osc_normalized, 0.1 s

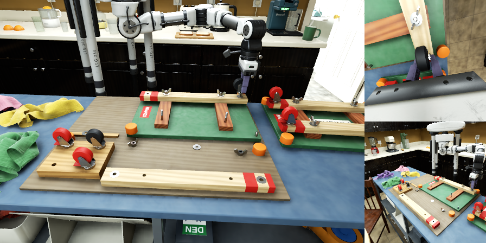R 740 272 907, 0 -1 -100, -81 58 0, 26. Base. Camera 1288 -400 1263, -70 47 -54, 55 83 2

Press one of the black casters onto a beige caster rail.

[0.000, -0.003, -0.006, 0.000, 0.000, 0.000, 1.00, 0.000, 0.000, 0.000]
